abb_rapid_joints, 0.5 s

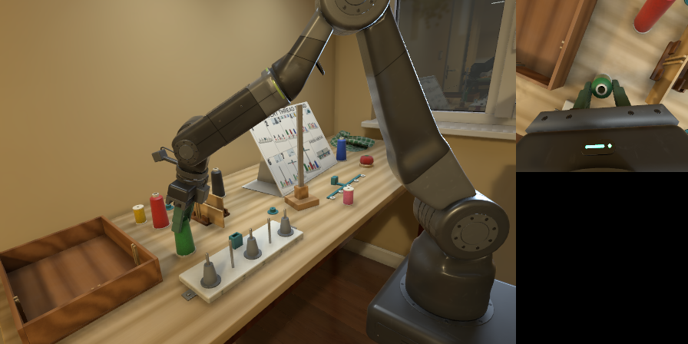R joints -38 35 85 -5 40 12, 558 292 83, 30 17 -94, 49 -87 0, 37. Torso joints 330. Base. Camera -32 606 419, 67 -66 -33, -72 -69 -7
MoveAbsJ [-38.1,34.9,85.0,-5.0,40.2,12.2], vmax, fine, tool0;
g_MoveTo 37.2;
Set_torso [330.0];
Set_base [0.0,0.0,0.0];

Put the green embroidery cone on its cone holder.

MoveAbsJ [-40.9,27.6,84.3,-4.2,48.3,10.8], vmax, fine, tool0;
g_MoveTo 0.0;
Set_base [0.2,-0.1,0.0];
